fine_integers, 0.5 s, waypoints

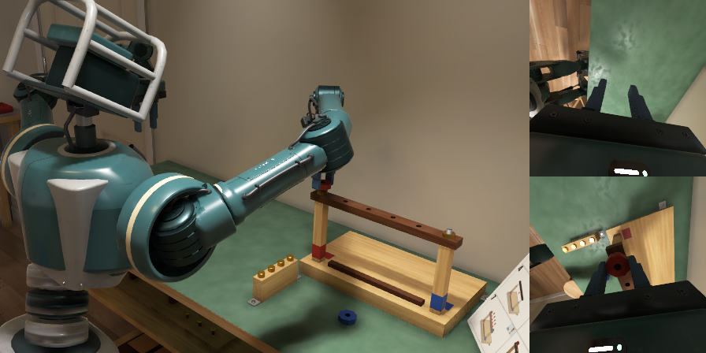R 571 -147 255, 0 0 -100, 100 -9 0, 38. L 400 331 334, -1 1 -100, 100 -2 -1, 39. Base. Camera -477 -886 764, 70 62 -36, 67 -74 2
57093,-14664,25455,-23195,-21150,-11,3779,40031,33057,33434,-22395,-21897,-21,3940,0,0,0

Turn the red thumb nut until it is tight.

57096,-14671,25444,-27856,-14478,-29,0,40028,33052,33454,-22398,-21896,-24,3940,-9,14,1
